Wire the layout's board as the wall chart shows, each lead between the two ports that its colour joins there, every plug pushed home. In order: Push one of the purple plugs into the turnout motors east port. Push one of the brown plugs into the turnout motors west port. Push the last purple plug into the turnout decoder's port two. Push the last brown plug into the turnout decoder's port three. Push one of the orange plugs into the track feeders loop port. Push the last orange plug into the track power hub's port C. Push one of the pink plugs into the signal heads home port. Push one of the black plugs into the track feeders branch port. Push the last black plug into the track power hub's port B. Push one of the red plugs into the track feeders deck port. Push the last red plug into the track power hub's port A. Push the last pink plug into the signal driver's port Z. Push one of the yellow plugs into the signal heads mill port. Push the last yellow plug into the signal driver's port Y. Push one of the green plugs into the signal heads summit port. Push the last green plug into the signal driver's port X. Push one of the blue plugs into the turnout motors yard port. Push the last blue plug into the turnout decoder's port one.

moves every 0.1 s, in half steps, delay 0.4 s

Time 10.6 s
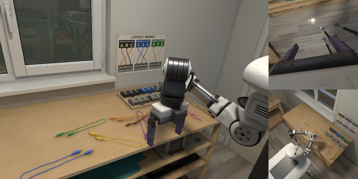C523 R530588369500600500584500554110e553558451

hold
R500496500
R500486500e500486500
R500472500e500472500
R500458500e500458500
R500450500e502452499
R500448500e501452497
R500454500e500458500
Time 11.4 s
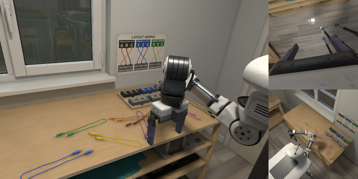C523 R530586369500600500584500554110e553557451

R500458500e500458500
R500458500e500458500
R500460500e500460500
R500460500e500460500
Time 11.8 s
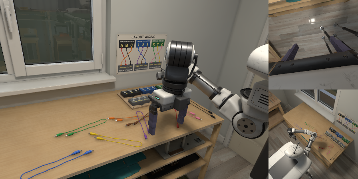C523 R530576369500600500584500554110e553548451

R500460500e500460500
R500460500e500460500
R500462500e500462500
R500464500e500462500
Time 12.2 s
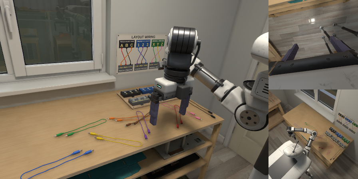C523 R530567369500600500584500554110e553539451

R500462500e500462500
R500464500e498462501
R500474500e499466503
R500488500
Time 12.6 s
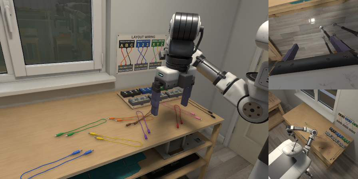C523 R530559369500600500584500554110e553531451

hold
hold
hold
hold
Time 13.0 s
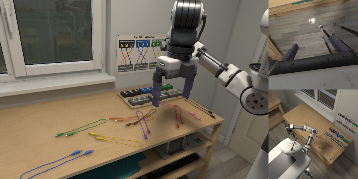C523 R530553369500600500584500554110e553524451

hold
B507504495
B520511487
B531516479
B532517478
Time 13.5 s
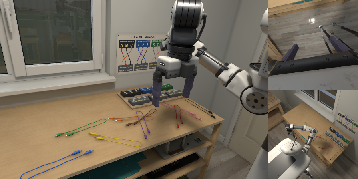C523 R530553369500600500584500554110e553523451

B523512484
hold
hold
hold
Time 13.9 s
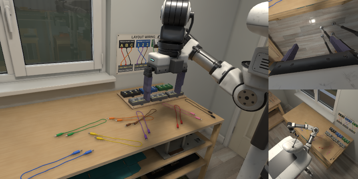C523 R522553379500600500586500551110e550523458

hold
hold
hold
hold
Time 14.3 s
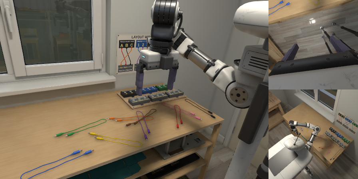C523 R520553383500600500587500549110e548523464

R503502507497502499460
R507506519491504495460
R515518542482508491460e552520555
R521532563476512487500e576540577
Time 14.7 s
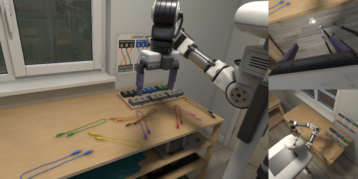C523 R520553383500600500587500549110e548523464

R528550578472512487460e598556587
R528562579472512487460e607566582
R527570580474512488460
R526572578475512490500
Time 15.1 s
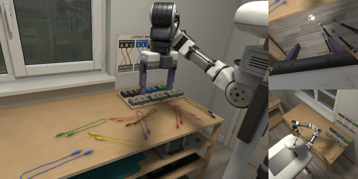C523 R521555389504600492589500546087e552526469

R525576577478510490500
R525580577479510492500
R523582573479508492500
R522582571479510492500
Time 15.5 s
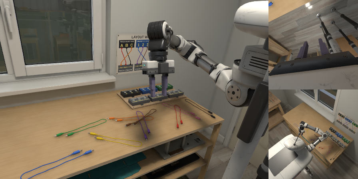C523 R527568405511595472593500538030e573539486

R522582569481510491500
R522584569480510494500e586572491
R520586566480508494500e584542491
R517588565478510495500e575538487
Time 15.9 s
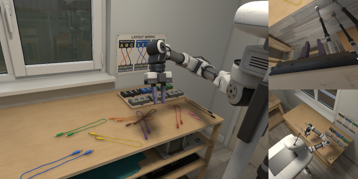C523 R532585420514589456595501531026e592561493

R516590563477510493500
R512592558475512494500
R509590551476512496500
R506586541479510497500
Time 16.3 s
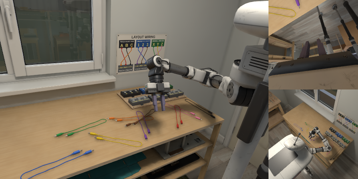C523 R536603434515580442597500525026e610577492

R502574528486506498500
R498558514
R495536504
R496520500
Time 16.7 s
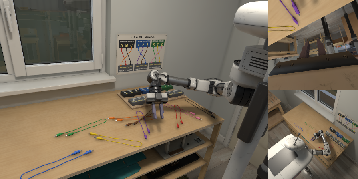C523 R539621446512568427599500516026e621589487

R498508496500500500500
R499502498
hold
hold
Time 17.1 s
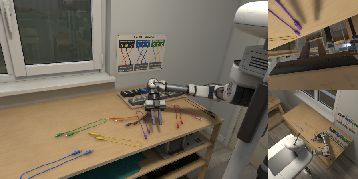C523 R539632448511564424599500515026e622595484

R485502492
R468506484
R450516473500498500500
R444526469
R449536471500498500500
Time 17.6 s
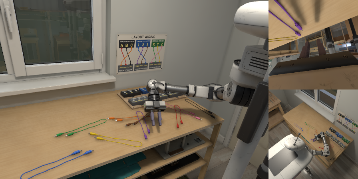C523 R538632448511564424599500515026e622596484

R462540480
R477538489
R489530494
R495520498
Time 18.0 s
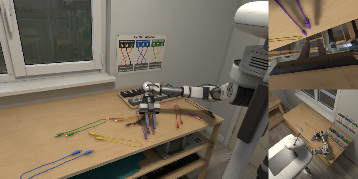C523 R530635443512564424599500516026e613597484

R499512498
R500508500
hold
hold
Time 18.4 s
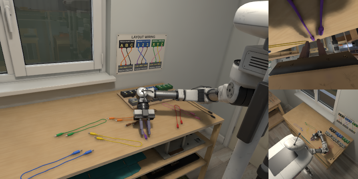C523 R524643440512564424599500516026e607600483

hold
R500502500
R500504500
hold
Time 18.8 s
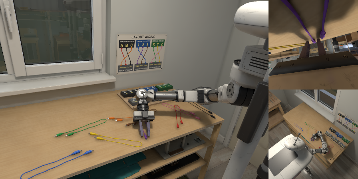C523 R524645440512564424599500516026e607601482

hold
hold
R500502500
R500504500
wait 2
R500502500
R500500500500498500474
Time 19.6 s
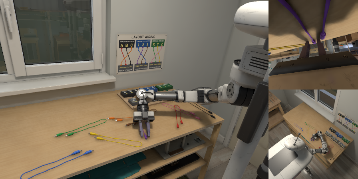C523 R524645440512564424599500516026e607601482

hold
hold
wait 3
R500498500
R500488500
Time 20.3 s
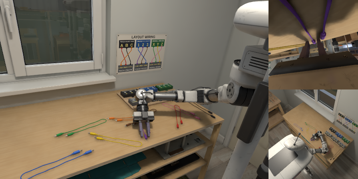C523 R524645440513564424599500517025e606601482

R500470500
R502442504503502501500
R503418505507504501500
R505400511513506500500
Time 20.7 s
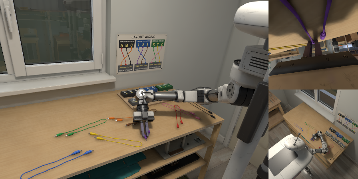C523 R524645440513564424599500517011e606601482

R506392513519508502500
R508388516523510502500
R509388520526512503500
R510388522528512502500
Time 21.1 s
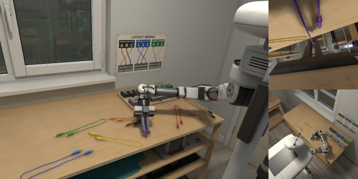C523 R524635441511566426599500516011e608596485

R511388524529512502500
R509388524529512500500
R510386526529514500500
R510386526529514500500
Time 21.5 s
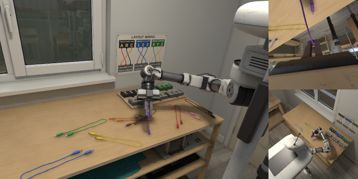C523 R525612444505577437600500509011e611582490

R511388528528512498500
R513390536528512498500e514370487
R514396549530512497500e521368479
R516414572530514497500e522398476
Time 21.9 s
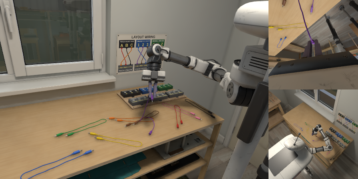C523 R527589449500589454600500499011e613562494

R519440593529514495500
R519480611531514495500
R517514616532514494500
R516544614532514494500
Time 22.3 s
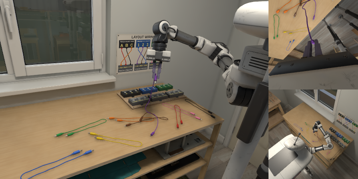C523 R530566457497596474600500490011e615537492

R514560610532512494500
R515568608532512492500
R514570606530514493500
R513572604530514493500
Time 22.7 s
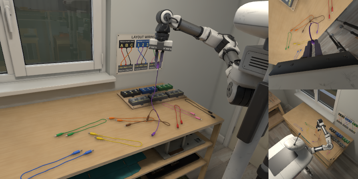C523 R534560478499600494598500480011e620529489

R513572604531512490500
R513572604530512488500
R512574601530512488500
R512578596528514489500
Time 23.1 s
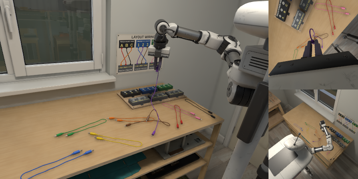C523 R537572500505599515596500471011e623530489

R509584591528512489500
R509590580528512489500
R507596567527510487500
R504594551524510489500
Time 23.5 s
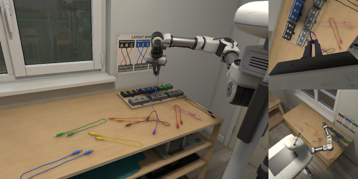C523 R540586521515593534593499462011e621533490

R504588536518508492500
R500576520511504495500
R500564509507502497500e483542506
R499552503
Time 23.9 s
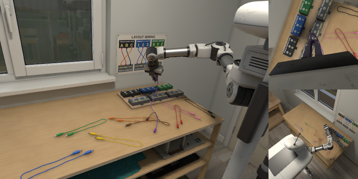C523 R542603538526583549589499454011e614539492

R500544500
R500530500
R500518500
R499508498
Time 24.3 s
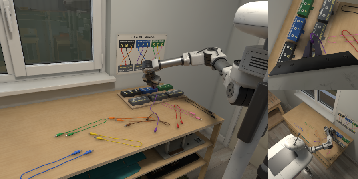C523 R543619543532577555587500450011e608547494

hold
hold
hold
hold
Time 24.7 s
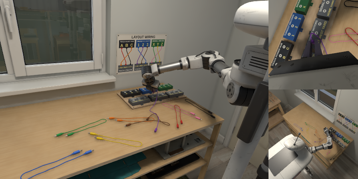C523 R543625543532577556587500450011e607551494

hold
R501502502
R501508506502500499500
R499516512
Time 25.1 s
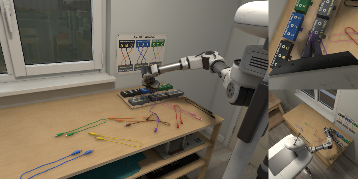C523 R543626543532577556587500450011e607551494

R497520512502500499500
R500520513502500499500
R500516509
R499512503
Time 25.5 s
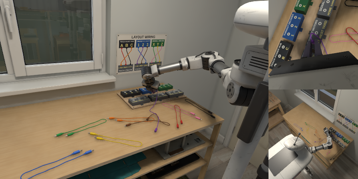C523 R543627544532576556587500450011e607551494

R497510499
R500508500
R500506500
R500504500
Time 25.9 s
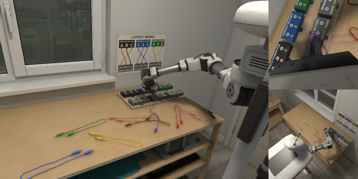C523 R542630546533576557587500450011e606554494

hold
hold
R500508500
R501514502
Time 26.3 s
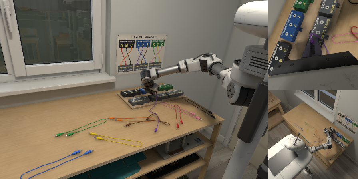C523 R542631546533575557587500450011e605555494

R501520502
R502522504
R502524504
R502526504
R502526504
R501518502
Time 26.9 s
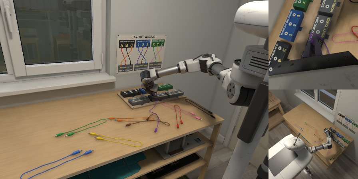C523 R542633546533575557586500450011e605555494

R501512502
R500504500
R500500500
R500498500
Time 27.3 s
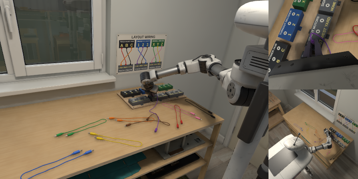C523 R542634546533575557587500450011e604556494

hold
hold
hold
R500498500500500500510
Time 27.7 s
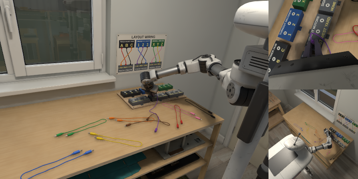C523 R542634546533575557587500450011e604556494

hold
R500500500
hold
hold
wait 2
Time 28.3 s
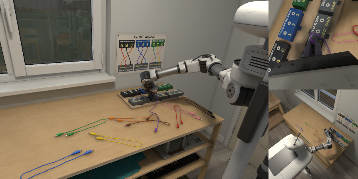C523 R542634546533576557587500450012e605556494

hold
R499498498
R497492493
R491480486
R484458470
R474440455498500501500
R466438445490504507500
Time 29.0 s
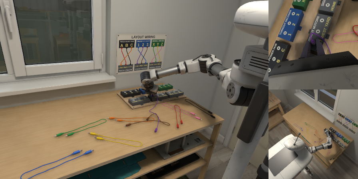C523 R542634546533576557587500450021e605556494

R466446447479506512500e502486499
R468458451472510515500
R471468456469510519500
R467476458468510522500
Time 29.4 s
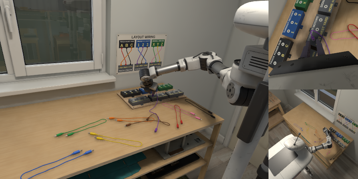C523 R539626540532576556587500450021e604551494

R467480458466510522500
R464484457466512522500
R464488457469512523500
R464494455470510525500
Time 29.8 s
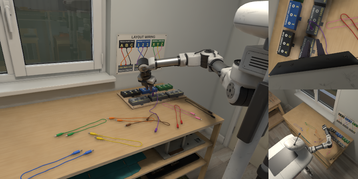C523 R532617530527587541584500445021e605549494

R464496455470510525505
R464498457470510525500
R463502458470512525500
R463504458471512527500
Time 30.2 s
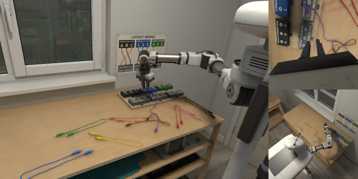C523 R525614521514597518579500439021e606552494

R463504458471510527500
R463504458472510529500
R464506457472510529500
R467510458473510528500e519564489
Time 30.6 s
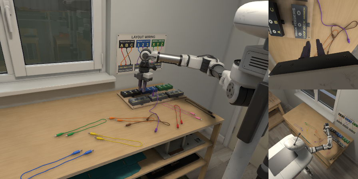C523 R518613512496600497574500433021e608559494

R467514458474510530500e517572485
R469520457474510530500
R472524460474512530500
R478528462475512532500
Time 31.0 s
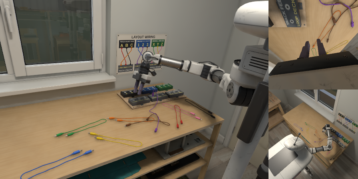C523 R510614504476595478569500427026e611569493

R481534465477510531500
R486544465480508527500
R489550468483508521500
R494550472491504513500
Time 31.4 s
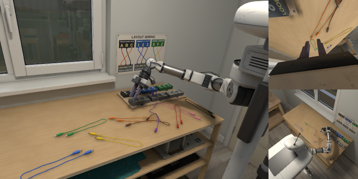C523 R504618495456582464563500422026e615584489

R499542478
R500530487
R501518493
hold
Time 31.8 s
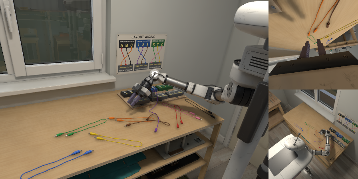C523 R501627488439566457558500418026e620600482

hold
hold
R500502482500502500500
R500506462
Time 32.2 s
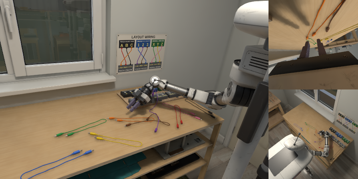C523 R500633485437564456558500418026e621605478

R502514437
R502522428500502500500
R502532428
R501538445500502500500
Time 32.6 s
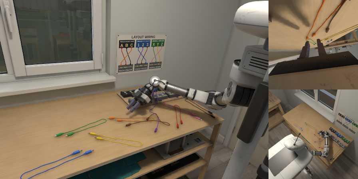C523 R500634483437564456557500418026e622605478

R501538464
R500534482
R499524494
R500516500
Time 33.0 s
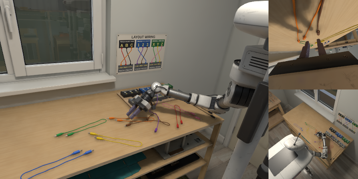C523 R501638470436564457556500417026e625610474

hold
hold
hold
R500504500
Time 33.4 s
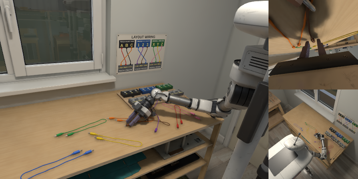C523 R501645465436564457556500417026e626613471

R500506500
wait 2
R499504498
R497502499502500499474
R496500497
R496500497500500500500
hold
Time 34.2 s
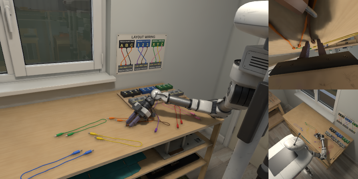C523 R501645465436564457556500417026e626614471

hold
hold
R500498500
R500488500
